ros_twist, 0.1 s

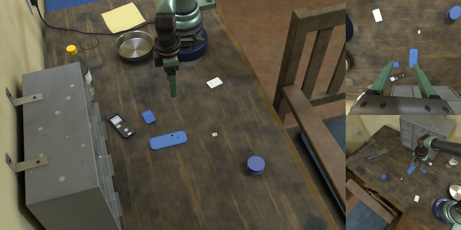R 348 -129 192, 0 0 -100, 100 -7 0, 56. Camera 1117 -263 1067, -60 10 -79, 25 97 -7

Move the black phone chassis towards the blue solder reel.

twist: {linear: {x: -0.011, y: -0.222, z: -0.123}, angular: {x: 0.00, y: -0.01, z: -1.49}}
gripper: {position: 0.056}
